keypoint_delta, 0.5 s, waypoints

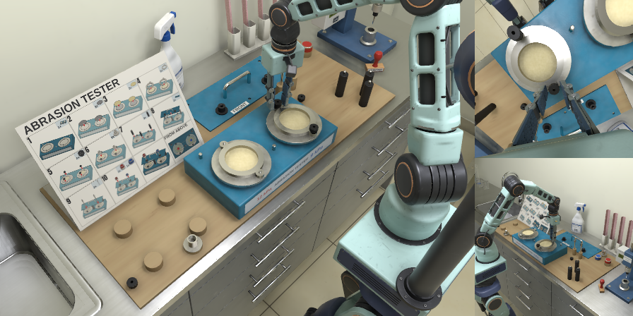R 126 862 946, 0 100 -1, -90 0 -44, 33. Base. Camera 1002, 1 76 65, 100 -1 0

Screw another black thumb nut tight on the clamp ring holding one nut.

R501500498484501496512501508 B500500500
